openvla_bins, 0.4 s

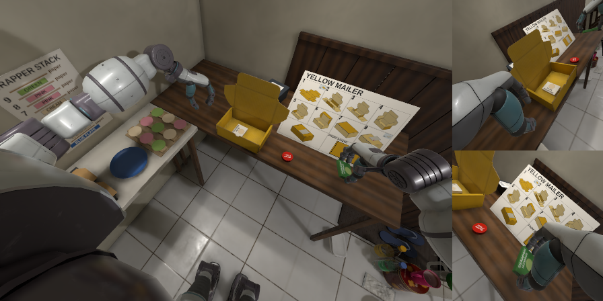R 449 66 672, 2 53 85, 21 -83 52, 67, tips 21 13 153, 30 103 155, 5 98 154. L -106 -210 813, 8 67 74, -88 40 -25, 38, tips 22 -29 153, 30 -87 154, 6 -87 154. Base. Camera 1521, 0 -54 -84

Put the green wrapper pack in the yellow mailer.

63 97 148 127 98 84 113 128 128 128 128 128 128 128 128 128 128 128 128 128 128 128 81 128 128 128 128 128 128 128 128 128 128 128 128
